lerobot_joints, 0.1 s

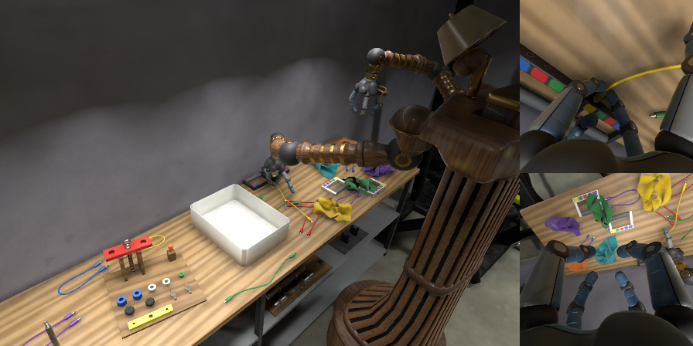R joints 42 102 -71 118 106 -103 41, 561 -131 484, 5 -6 -100, 79 61 1, 60, tips 0 -40 179, 40 0 179, 0 39 179, -39 0 179. L joints 32 74 -104 66 81 -71 45, 803 226 20, 0 0 -100, -99 -13 0, 162, tips 0 148 155, 15 2 180, 0 -34 132, -8 2 178. Torso joints 398. Base. Camera -479 1331 1170, 66 -52 -54, -59 -81 5
{"right_j1.pos": 42.3, "right_j2.pos": 101.7, "right_j3.pos": -71.2, "right_j4.pos": 118.2, "right_j5.pos": 105.6, "right_j6.pos": -103.0, "right_j7.pos": 41.1, "right_grip.pos": 31, "right_thumb_x.pos": 0.0, "right_thumb_y.pos": -39.9, "right_thumb_z.pos": 178.8, "right_index_x.pos": 39.7, "right_index_y.pos": 0.2, "right_index_z.pos": 178.6, "right_middle_x.pos": -0.2, "right_middle_y.pos": 39.4, "right_middle_z.pos": 178.7, "right_ring_x.pos": -39.4, "right_ring_y.pos": 0.3, "right_ring_z.pos": 178.9, "left_j1.pos": 31.7, "left_j2.pos": 74.1, "left_j3.pos": -103.6, "left_j4.pos": 65.7, "left_j5.pos": 80.6, "left_j6.pos": -71.2, "left_j7.pos": 45.1, "left_grip.pos": 83, "left_thumb_x.pos": 0.0, "left_thumb_y.pos": 147.5, "left_thumb_z.pos": 155.2, "left_index_x.pos": 15.0, "left_index_y.pos": 2.2, "left_index_z.pos": 180.0, "left_middle_x.pos": 0.1, "left_middle_y.pos": -34.2, "left_middle_z.pos": 132.3, "left_ring_x.pos": -8.3, "left_ring_y.pos": 1.8, "left_ring_z.pos": 177.7, "t1.pos": 397.7, "forward.pos": 0.0, "left.pos": 0.0, "turn_left.pos": 0.0}

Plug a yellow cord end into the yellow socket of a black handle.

{"right_j1.pos": 42.3, "right_j2.pos": 101.7, "right_j3.pos": -71.3, "right_j4.pos": 118.2, "right_j5.pos": 105.6, "right_j6.pos": -103.0, "right_j7.pos": 41.1, "right_grip.pos": 31, "right_thumb_x.pos": 0.0, "right_thumb_y.pos": -40.4, "right_thumb_z.pos": 178.5, "right_index_x.pos": 39.6, "right_index_y.pos": 0.2, "right_index_z.pos": 178.6, "right_middle_x.pos": -0.3, "right_middle_y.pos": 39.1, "right_middle_z.pos": 177.9, "right_ring_x.pos": -39.7, "right_ring_y.pos": 0.3, "right_ring_z.pos": 179.0, "left_j1.pos": 31.6, "left_j2.pos": 74.1, "left_j3.pos": -103.5, "left_j4.pos": 65.4, "left_j5.pos": 80.5, "left_j6.pos": -71.0, "left_j7.pos": 45.1, "left_grip.pos": 83, "left_thumb_x.pos": 0.0, "left_thumb_y.pos": 148.3, "left_thumb_z.pos": 154.4, "left_index_x.pos": -0.3, "left_index_y.pos": -0.5, "left_index_z.pos": 170.7, "left_middle_x.pos": 0.1, "left_middle_y.pos": -34.3, "left_middle_z.pos": 132.2, "left_ring_x.pos": 7.4, "left_ring_y.pos": -3.6, "left_ring_z.pos": 167.0, "t1.pos": 397.6, "forward.pos": 0.2, "left.pos": 0.0, "turn_left.pos": 0.0}
